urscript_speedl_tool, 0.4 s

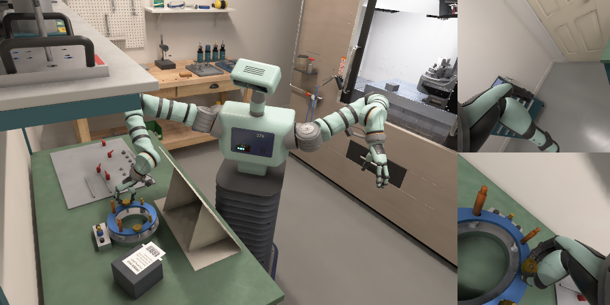R -365 801 965, 0 100 -1, -98 0 -21, 22, tips 12 22 104, 20 57 105, 5 57 105. L 515 578 876, 0 100 0, -19 0 98, 81, tips 13 10 103, 18 -89 104, 3 -90 105. Base. Camera 882, 2 50 87, 100 -5 0

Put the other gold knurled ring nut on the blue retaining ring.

speedl(in_tool([0.001, -0.001, 0.000, -0.01, 0.00, 0.60]), a=5) # right
rq_move(232) # right
set_thumb([0.000, 0.000, 0.000]) # right
set_index([0.000, 0.000, 0.000]) # right
set_middle([0.000, 0.000, 0.000]) # right
speedl(in_tool([0.000, -0.001, 0.000, 0.00, 0.00, 0.00]), a=5) # left
rq_move(0) # left
set_thumb([0.000, 0.000, 0.000]) # left
set_index([0.000, 0.000, 0.000]) # left
set_middle([0.000, 0.000, 0.000]) # left
set_base([0.000, 0.000, 0.000])
